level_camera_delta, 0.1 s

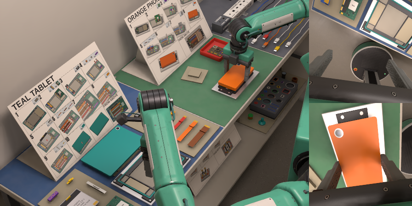R 273 1277 1605, 0 100 1, 81 1 -58, 77. L -38 1091 999, 0 100 0, 34 0 94, 110. Base. Camera 1318, -3 66 75, 100 4 0

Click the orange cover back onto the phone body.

R500505500500500500490 L500500500500500500500 B500500500
